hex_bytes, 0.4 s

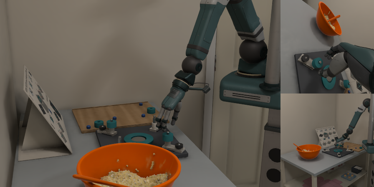R 100 497 1275, -14 98 11, -64 -1 -76, 52, tips 15 13 125, 24 80 126, 7 80 126. Base. Camera 606, 0 28 96, 100 0 0

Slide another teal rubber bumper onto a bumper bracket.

59B5DC8238398B8AA0765800800800800800800800800800800800800
